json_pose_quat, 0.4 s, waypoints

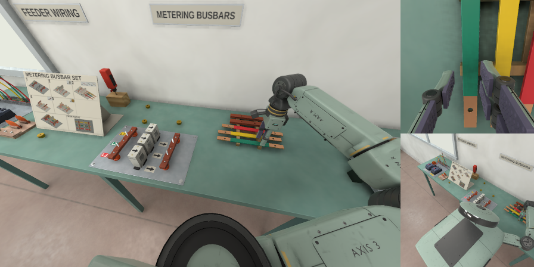R 689 -172 62, 0 0 -100, 100 0 0, 32. Base. Head 12 45. Camera 236 17 500, 69 15 -71, 21 -98 0
{"arm": {"position": [0.689, -0.172, 0.062], "rotation": [0.001, -0.707, -0.707, -0.001], "gripper": 0.032}, "base": [0.000, 0.000, 0.000], "head": [0.209, 0.784]}

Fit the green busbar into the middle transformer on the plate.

{"arm": {"position": [0.694, -0.168, 0.040], "rotation": [0.001, -0.704, -0.710, -0.001]}}
